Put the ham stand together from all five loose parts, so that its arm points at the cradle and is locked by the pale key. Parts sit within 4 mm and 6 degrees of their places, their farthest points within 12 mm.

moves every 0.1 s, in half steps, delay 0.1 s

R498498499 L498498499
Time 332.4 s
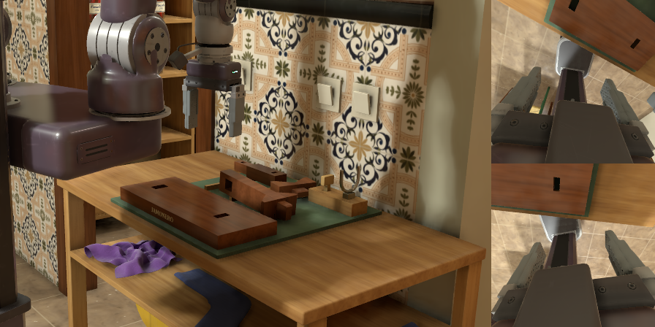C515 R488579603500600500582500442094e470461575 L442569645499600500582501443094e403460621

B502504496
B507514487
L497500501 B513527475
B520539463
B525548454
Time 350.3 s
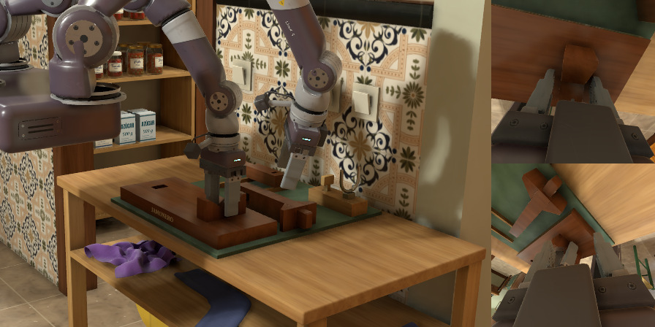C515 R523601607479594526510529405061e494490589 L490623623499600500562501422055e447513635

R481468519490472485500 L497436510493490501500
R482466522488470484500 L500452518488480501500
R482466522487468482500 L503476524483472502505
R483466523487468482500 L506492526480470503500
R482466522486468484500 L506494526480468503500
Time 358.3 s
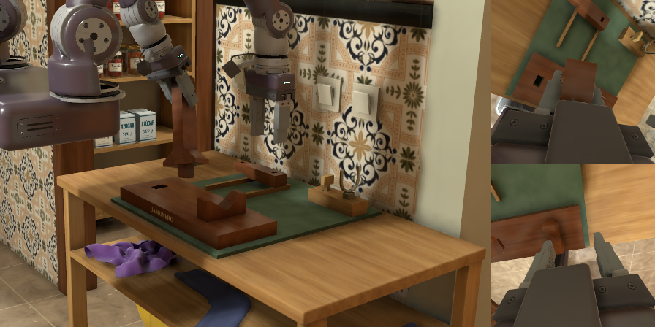C515 R515586618500600500561500421061e475474601 L466582674542588523579477443034e412468657

L459502492531522501500e490508476
Re505496503 L462506491530522500500e490506485
L466508491530520500500
L475506491525516500500
L479508493518512500500
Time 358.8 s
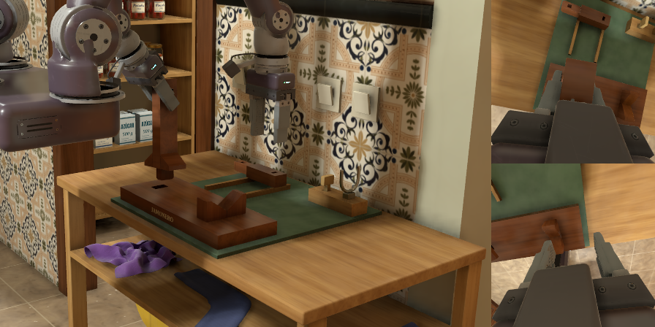C515 R515585618501600500561500421061e475473601 L457583673548580537567494426034e411470652

L487502495509506500500
hold
hold
hold
L497506501
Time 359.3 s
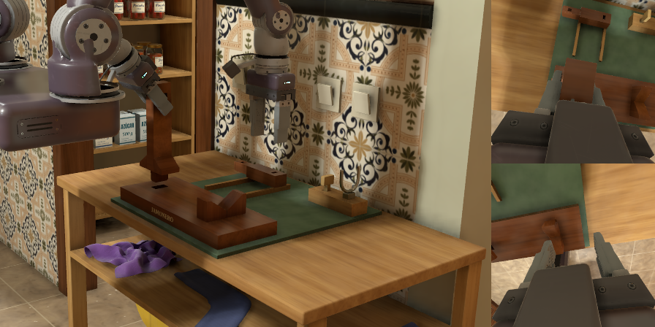C515 R515586618500600500561500421061e475473601 L455584672549577541563501422034e413472649

L496514503
L497516501
L496518500
L496522500
L496524500
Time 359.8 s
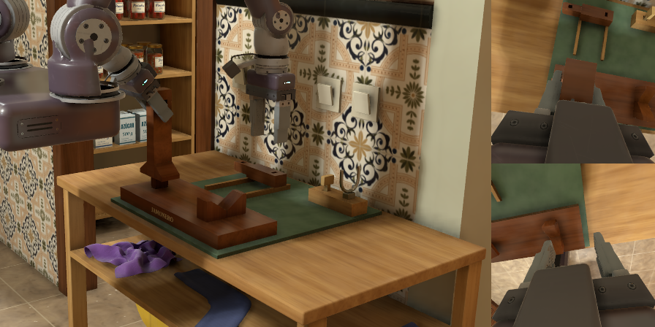C515 R515586617500600500561500421061e475473601 L455589672550577540563500422034e416476649

L497528501
L496536503
L500538504
L502536505
hold
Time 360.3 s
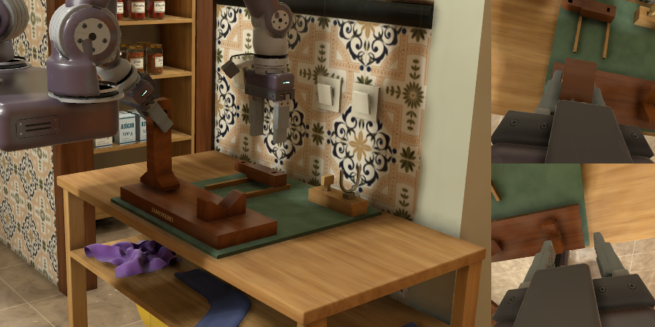C515 R515586617501600500561500421061e475473601 L455594672550576541563500422034e420481649

L498516504
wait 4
R501498503
hold
R501500503
hold
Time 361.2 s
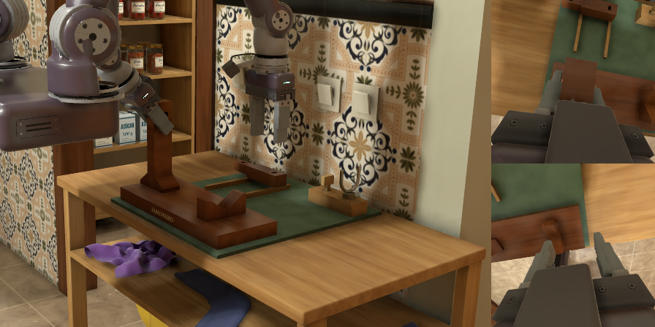C515 R515586617501600500561500421061e475474601 L455595672550577541563500422034e421482649

hold
R501504514501492498503 L496504503
R505510530503484499500 L496500503500500500519
R504518543504476497500 L495498502
R504520552505470498500
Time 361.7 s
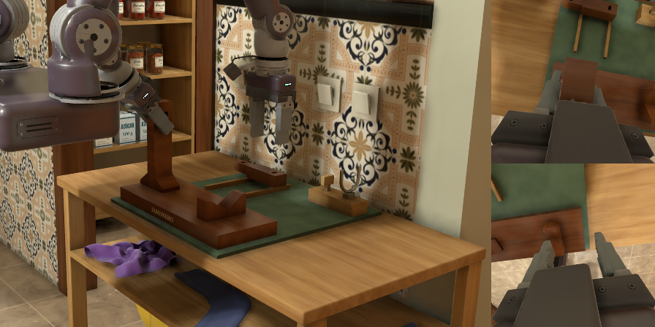C515 R516587620501600501565500424064e476475602 L455595672550577541563500422051e421482649

R504524556506464497500
R506526557508464498500 L498494499
R506526557508464498500 L498474499
R507526560508464498500 L498450499
R507526560508464498500 L497432501
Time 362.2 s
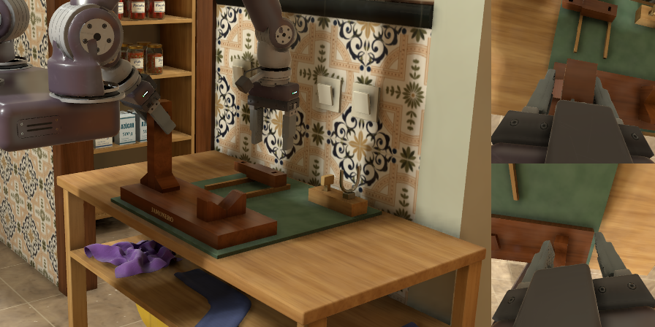C515 R518594636501600507587502450064e481483612 L455591672550577541563500422053e417477649

R504526561506464497500 L497422501
R505526559507464495500 L496424498500508504500
R507526560509462496500 L497436496500518509500
R507526560508462498500 L498458495501526512500e445468518
R507526560508464498500 L498480495500532513520e461482518
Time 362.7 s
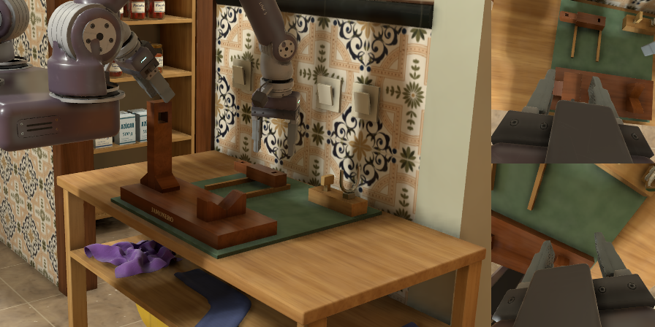C515 R520601650501599512598502478064e483491618 L455575672550578537558502419053e404464652

R507524560508464498500 L498492495499536515500e474488518
R507524560508464498500 L498494495500536516500e483490516
R507526558508464498500 L498494495500536516500
R506526557509464496500 L498494495501536514500
R506526557509464496500 L499496497501534514500
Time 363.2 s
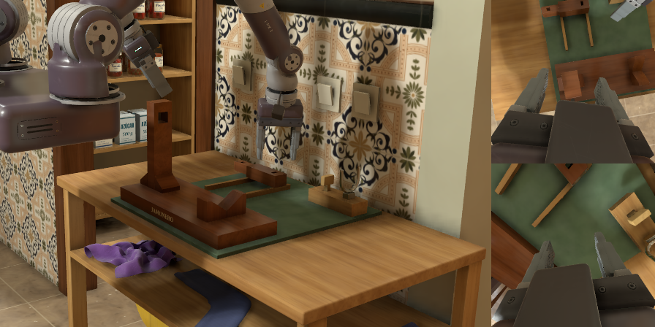C515 R522609668497598518599501514064e486505627 L455572670547586520526508404073e396460656

R505526559508464498500 L499500497502534517500
R507526560508464498500 L499500497502534517500
R507526558508464498500 L499500497502536517500
R507524556508464498500 L498500499503534515500
R504522552506468497500 L496500498503534515500
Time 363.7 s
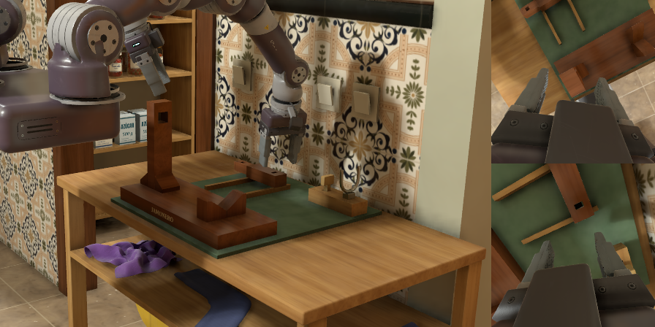C515 R524616682492597522590498543064e487517633 L455572670540591508496511401073e398459659

R502518542506474497500 L496500498503534515500
R502514530506480497500 L496502498504534518500
R500506516 L498502499504534518500
R500500504 L498502499505534516500
L496502500505534516500
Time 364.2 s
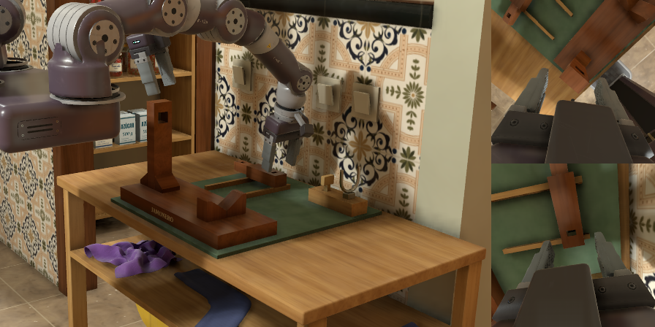C515 R525620692489597524579494561064e488530637 L455573670525597500461510408073e403459661

R499498497500500500500 L494504499504534518500
L494504499504534518500
R498498499 L494504499505534516500
L494504499505532516500
L492504498505530516500
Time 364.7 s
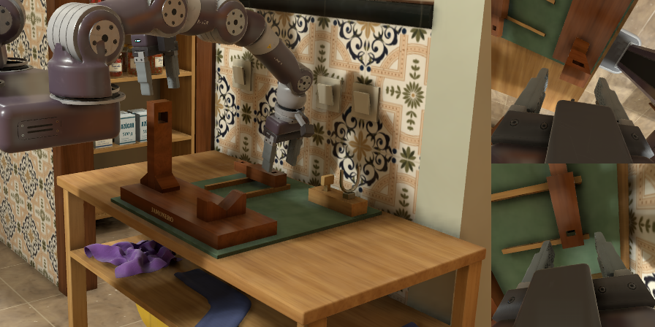C515 R525620692489596524579494561064e488530637 L454574670511599498436505424073e406461662

L494504499504524514500
L496502500503518511500
L496502500502510505500
R498498499
hold
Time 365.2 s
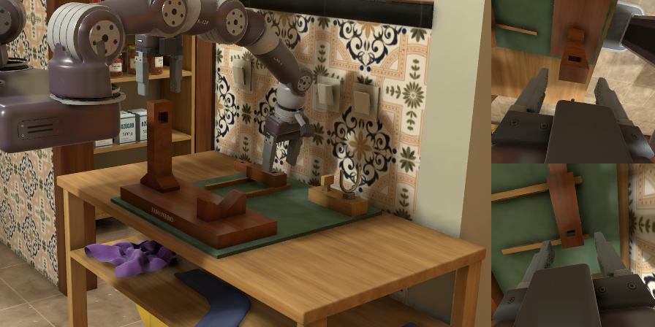C515 R525620692489596524579494561064e488530637 L453575670499600500422499438073e410463662

hold
hold
hold
R497498496 L499498497
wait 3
R496518500 L496518498500498500500
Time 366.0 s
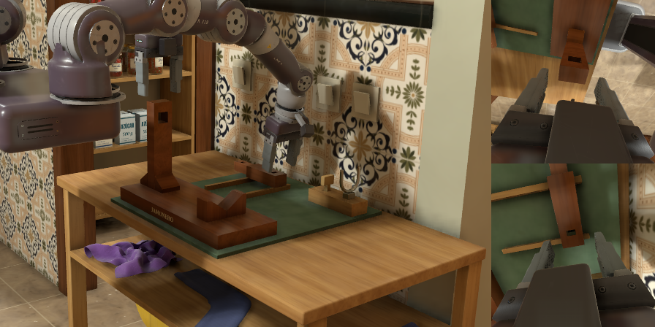C515 R525620691489596524579494561064e488530636 L453575670500600500422500438073e410463661

R495538502 L496536498
R494548503 L496544498500498500500
R497540505 L498540499
R496526503 L498526499
hold
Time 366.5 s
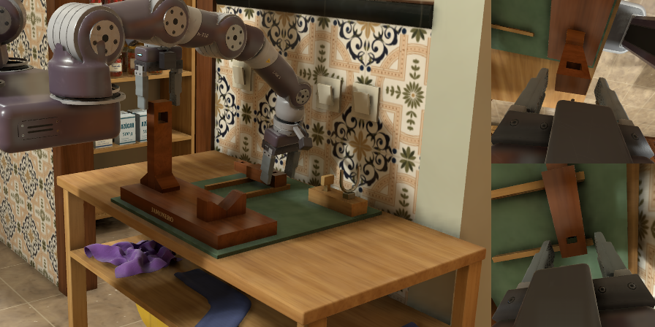C515 R525629692489597524579494561064e488539637 L453583670499600500423499437073e416467663

hold
R497496496500500500460 L495498497500500500461
L496498498
R498498499
hold
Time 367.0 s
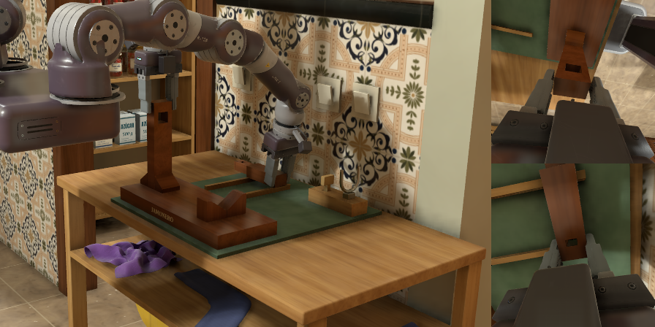C515 R525630692489597524579494561037e487540637 L453584670499600500423499437047e417468663

hold
hold
R496476498
R496454491500500500500
R486440467498498504500
R471442439496498507500
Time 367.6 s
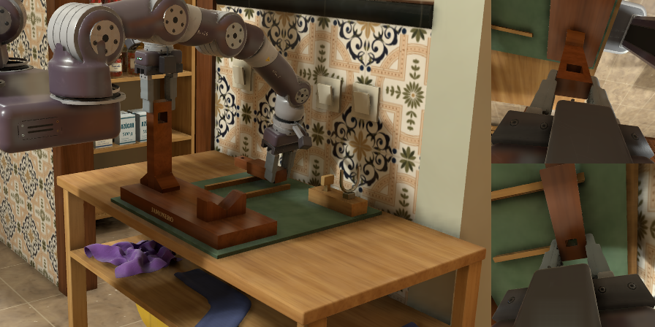C515 R525626692489597524579494561038e487535637 L453584670499600500423499437048e417468663

R461446420496498507500
R457450411494498506500
R456454408
R455454410495498504500
R454454412
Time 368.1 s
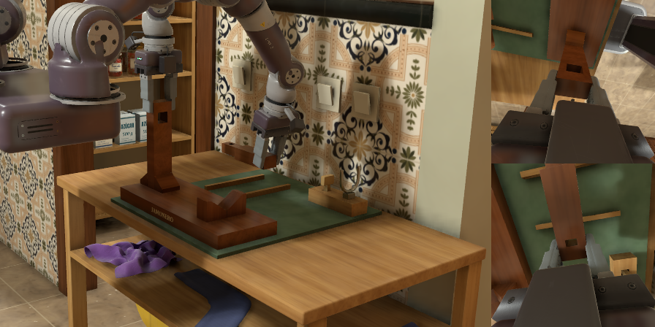C515 R516613673485597521579498562038e486509629 L453584670499600500423499437048e417468663

R453452414
R449452416
R444452418e473428456 Le502500501
R438452424
R436450429
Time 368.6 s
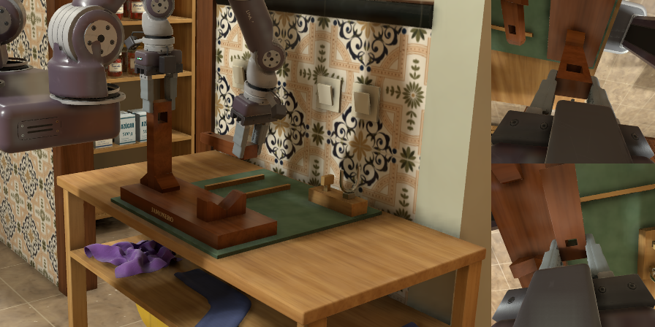C515 R503602651484597520578500562038e480489616 L453584670499600500423499437048e417468663

R432452437499500502500
R433456444
R442464456
R456472468
R475484482 L498504499
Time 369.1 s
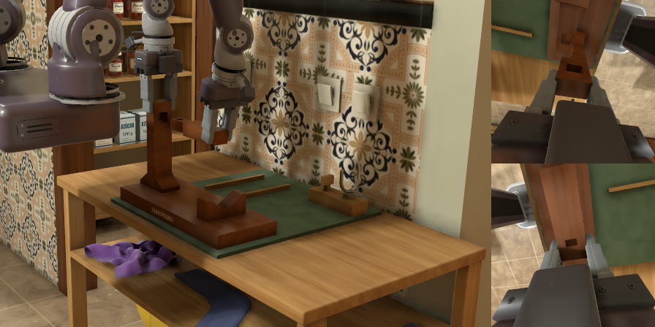C515 R486590635485597520578500562038e466473604 L453584670499600500423499437048e417468663

L496508498
hold
hold
hold
hold
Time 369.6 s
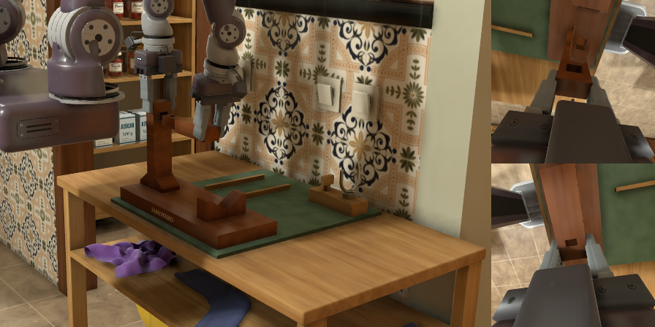C515 R484589633484597519578501562038e465473604 L453584670500600500423500437048e417468663

R494498506
R491498513
R487498516502498501500
R487498516
R483496518
R480496521
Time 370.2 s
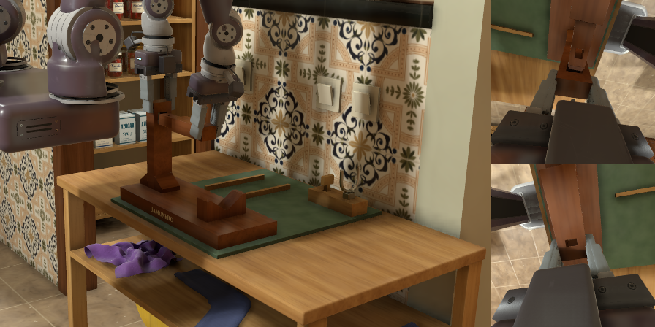C515 R482589636483597520578500563038e464473605 L453584670500600500423500437048e417468663

R475498525
R471500532
R470498534 L500510496
R470498534 L501512494
R470498534 L503514490
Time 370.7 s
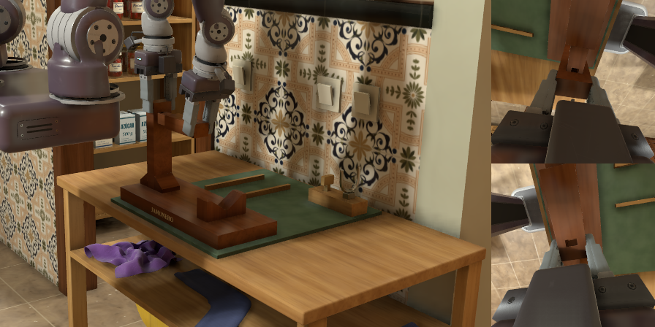C515 R478589642484597520578500563038e462473608 L453584670499600500423500437048e417468663

R471500532502500501500
R474500527 L503514490498500499500
R479502523
hold
hold
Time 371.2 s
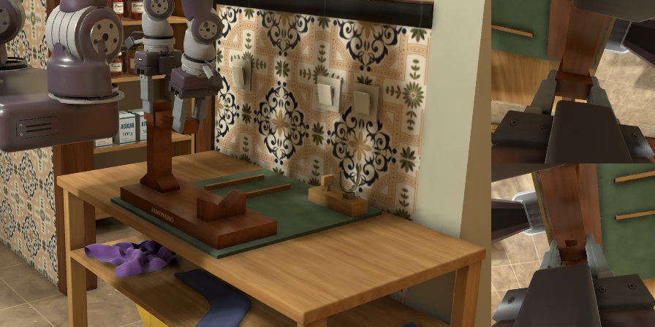C515 R472589649485597520578500563038e459473612 L453584670499600501423500437048e418468662

R493500505 L501506494498500499500
R497498501500500500500 L499500497500500500500
R498498499 L498500499
R498498499500500500519 L496500498500500500520
hold
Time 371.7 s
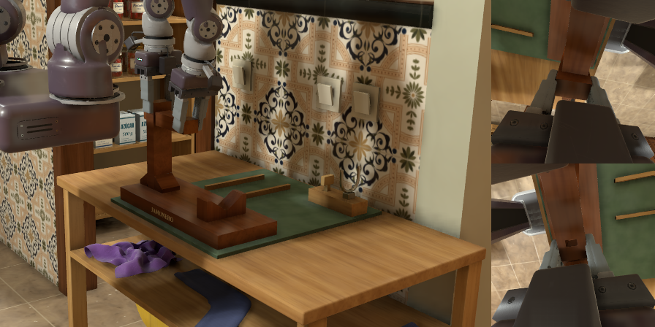C515 R472589649485597520578500563038e458473612 L453584670499600501423500437048e417468662

hold
L498498499
R499496497 L498494499
R503476495 L498474499
R508454493500502500500 L496456503500496500460
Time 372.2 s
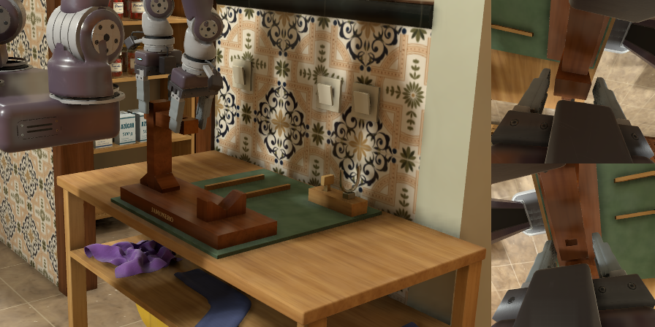C515 R473588648484597520578500563057e458473612 L453584669499600501423500437068e417468662

R528448499500514500500 L492450511500484500460
R551456507500526500476 L484460521500472500460
R567474515499534497500 L482474529500466500465
R573492521499536497500 L483486532500464500500
R572504522500538500500 L483490532500464500500
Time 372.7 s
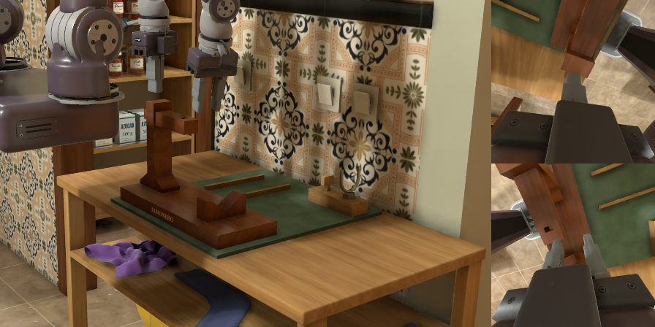C515 R484578650489597522589499546033e458468607 L450574674499600501437500422000e409463663

R570510521501538498500 L481490531500462500500
R568516521501540498500 L480490530500462500500
R567518520501540498500 L478490529500462500500
R566524521501540498500 L480490528502464501500
R566530521501538498500 L482490529502464501500
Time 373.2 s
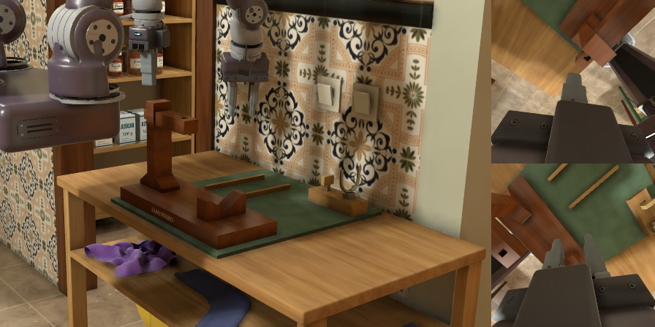C515 R503582655497597525599499513033e468473611 L446572682499600500467500406000e405461666

R567536522501538498500 L481492531500464500500
R566540521501540498500 L481492531500462500500
R565542523501540498500 L481490531500462500500
R563542522501540498500 L482488529500464500500
R564544520501540498500 L480490528500464500500
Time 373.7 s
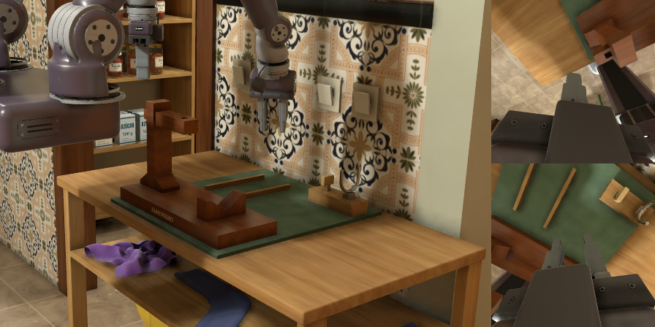C515 R523593662507597524597500474033e480487619 L441569691499600500504500400000e401460669

R564546520501540498500 L480490530502462501500
R564548520502538496500 L480490530502462501500
R563548522502538496500 L482490529500464500500
R563546522501540498500 L480492528500464500500
R564544520501540498500 L480492530500462500500
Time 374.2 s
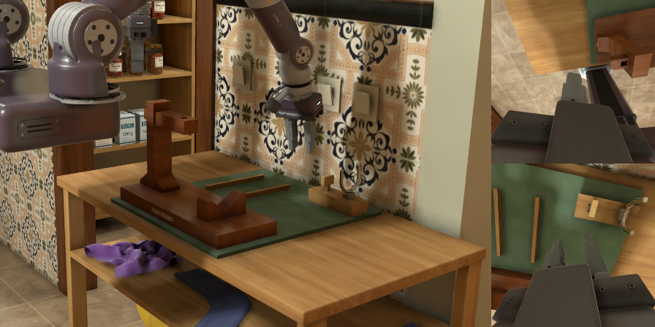C515 R540605667515597520582499442033e489503625 L436567699499600500537500407000e398459672

R562542519502538496500 L480490528500464500500
R559538518502536496500 L483490527500466500500
R547530514501528498500 L486492522502472501500
R535522512501522498500 L490494515502480501500
R517512507 L493496505500490500500
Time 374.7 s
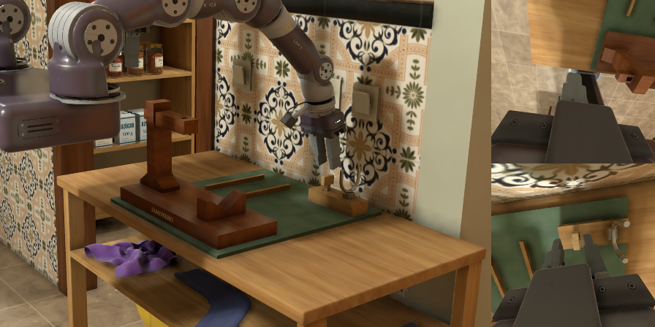C515 R553614671520597516563499423033e494518628 L433565705499600500560500420000e396459673

R504504502
hold
R498498499
hold
R498500499
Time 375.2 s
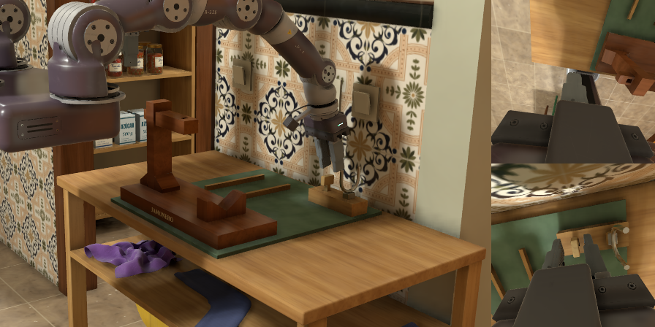C515 R555615672522596515561499421033e495522629 L433565706499600499562500422000e395459674

R500516500
R501530503500502500500 L498498499
R503538504
R504534502
R500522500
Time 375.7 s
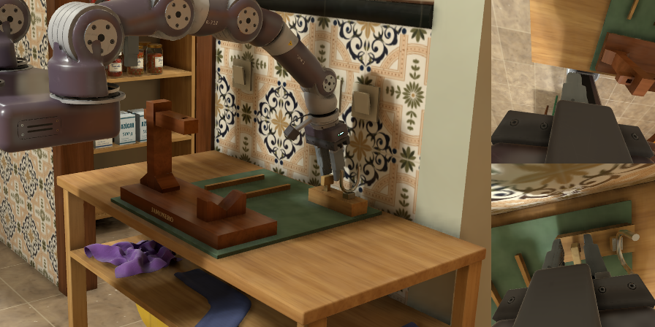C515 R556621672522596515560499420033e495528629 L433565706499600499562500421000e395459674

hold
hold
R497496496500500500467
hold
R498498499
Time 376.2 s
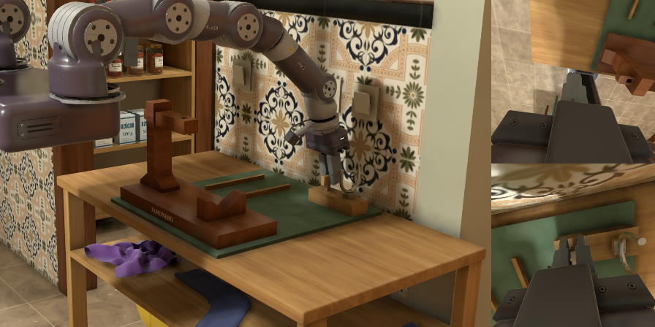C515 R556623672522596515560499420011e495531629 L433565706499600499562500421000e395459674

hold
hold
hold
R498474499
R498448499
R488426498
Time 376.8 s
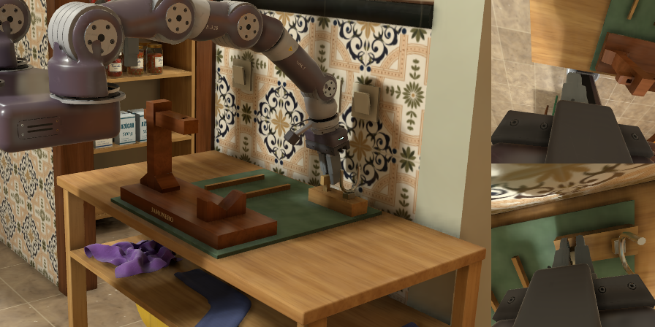C515 R556620673522596515560499420011e495527629 L433565706499600499562500421000e395459674

R470418497
R442420494500498500500
R417428490500498500500
R406434489500498500500
R403436491502498501500
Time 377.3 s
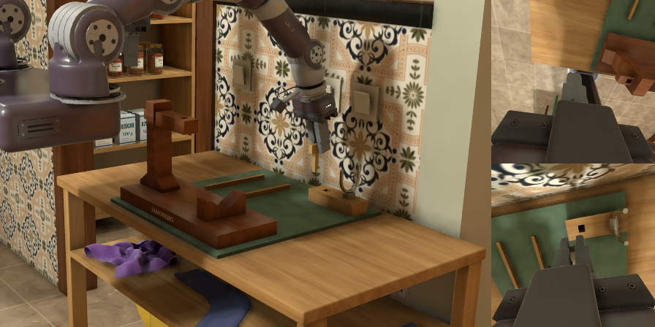C515 R543601672523596516561499421011e486500628 L433565706499600499562500421000e395459674

R404438494
R404438497501498503500
R405438499
R403438503499498502500
R402438505
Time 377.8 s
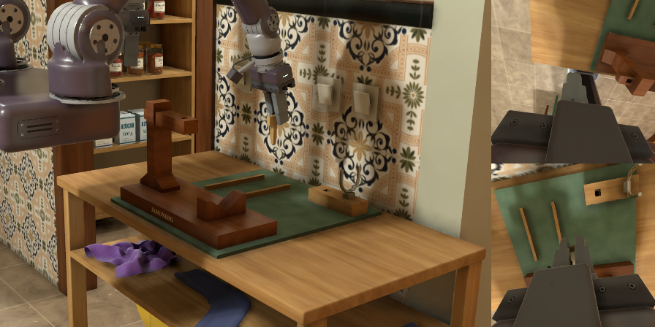C515 R521587671523596518562500422011e473484625 L433565706499600499562500421000e395459674

R402440505500498504500
R403442507
R402444509
R400448510498498504500
R397452511
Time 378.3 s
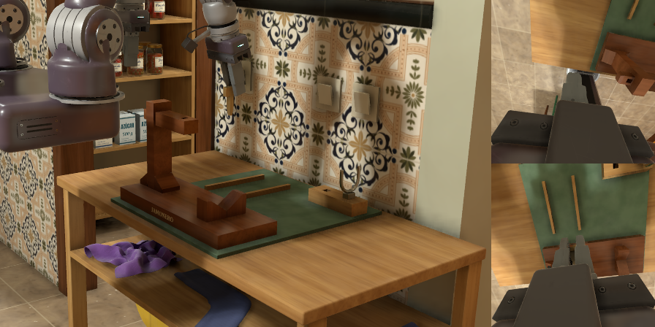C515 R494570674521596519563501423011e452469618 L433565706499600499562500421000e395459674

R393460509
R392470508
R392484508499502502500
R398496509
R415502507497502501500
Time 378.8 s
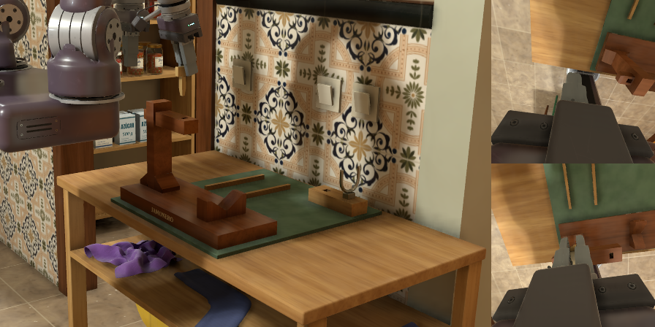C515 R469563676521596518563501423011e441464614 L432565706499600499562500421000e395459674

R436502505
R465500502
R487500500
hold
hold
